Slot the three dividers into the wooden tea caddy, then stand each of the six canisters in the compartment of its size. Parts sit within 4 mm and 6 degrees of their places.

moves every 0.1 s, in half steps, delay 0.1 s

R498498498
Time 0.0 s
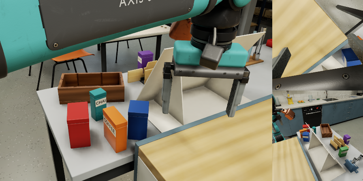C530 R533565344500600500400500504110

B501502499
B503506496
B506513491
B510520487
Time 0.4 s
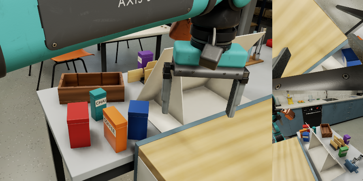C530 R532565344500600500400500505110

B514527482
B517533478
B520539474
B523545470
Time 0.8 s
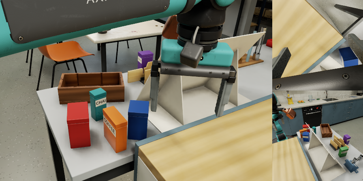C530 R527565345500600500400500510110

B526550467
B528554463
B530558461
B532562458
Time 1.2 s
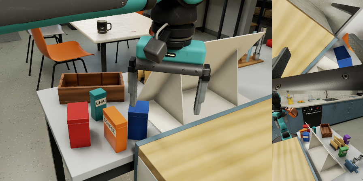C530 R516565348500600500402500519110

B534565457
B535567455
B536568454
B537569453
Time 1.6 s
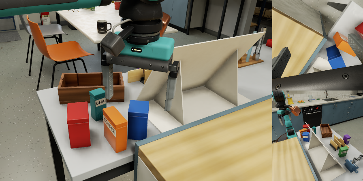C530 R503565352500600500405500531110

B538570453
B537570453
B536568454
B535566455
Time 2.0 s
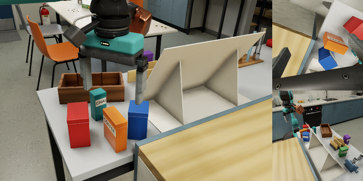C530 R490565359500600500410500543110

B534564457
B532561459
B530557462
B527552464
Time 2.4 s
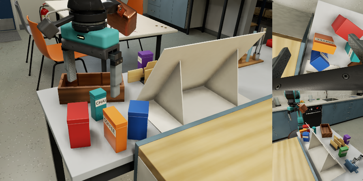C530 R479565367500600500416500554110

B525548468
B522543471
B519538475
B516531479
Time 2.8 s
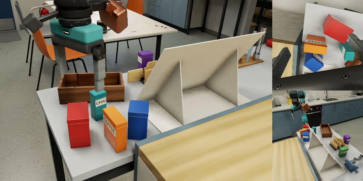C530 R472565373500600500421500561110

B512525484
B509518488
B505511492
B503505496
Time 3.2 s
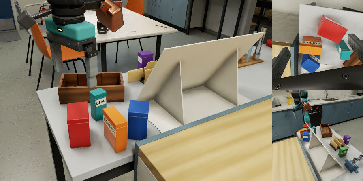C530 R468565376500600500423500564110

B502503498
B503506496
B505511492
B508517488
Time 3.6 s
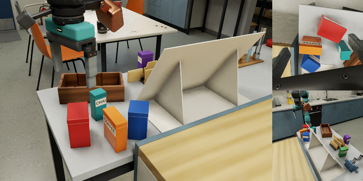C530 R468565377500600500424500565110

B510521484
B512525480
B514529477
B517534474
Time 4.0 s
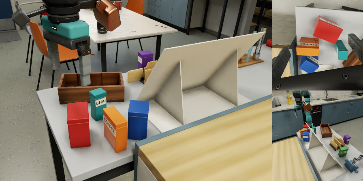C530 R465565379500600500427500569110

B519538471
B521542468
B523546465
B525549462
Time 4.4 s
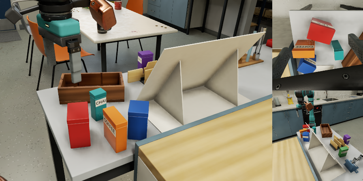C530 R459565384500600500433500574110

B527553460
B529556458
B531559455
B532561453
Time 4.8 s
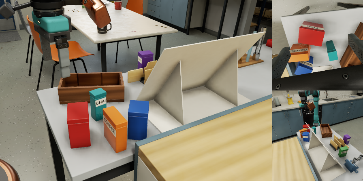C530 R453565391500600500442500581110

B533563451
B535565449
B536567448
B537569447
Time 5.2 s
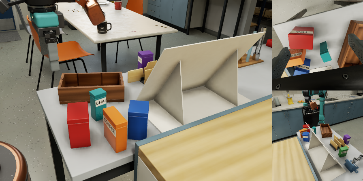C530 R446565401500600500454500589110

B537570446
B538571444
B538572444
B538572444
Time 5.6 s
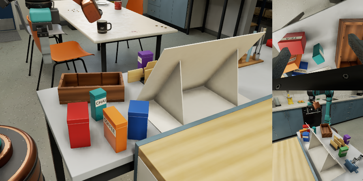C530 R441565412500600500468500595110

B538572444
B538572444
B538572445
B538571446
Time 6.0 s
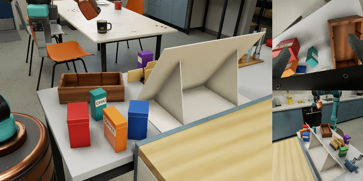C530 R437565425500600500483500599110

B537569446
B537568447
B535566448
B534565450
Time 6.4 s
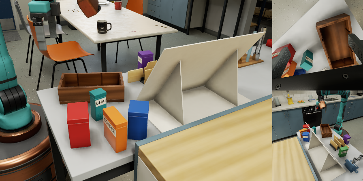C530 R435565437500600500498500600110

B532562452
B532560454
B530557456
B528555458
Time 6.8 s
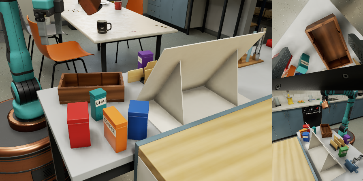C530 R435565448500600500511500599110

B526551460
B525548463
B523544466
B520540469
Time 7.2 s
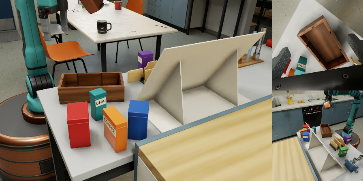C530 R436565457500600500522500598110

B518536472
B516532476
B514528479
B511524482
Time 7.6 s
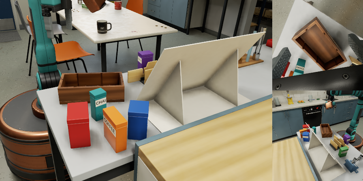C530 R438565464500600500529500596110

B509519485
B507514489
B505509493
hold
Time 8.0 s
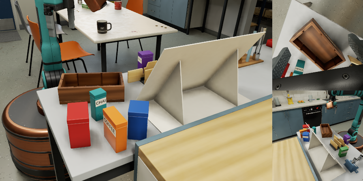C530 R438565467500600500533500594110

hold
hold
R513492507500500500480
R533486511500498500460
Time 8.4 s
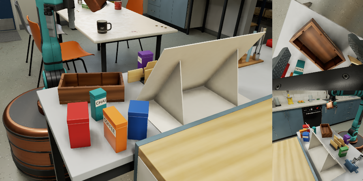C530 R438565467500600500533500594108

R564490519498492498500
R589498526499484496473
R610512530498472491500
R622520534498464489479
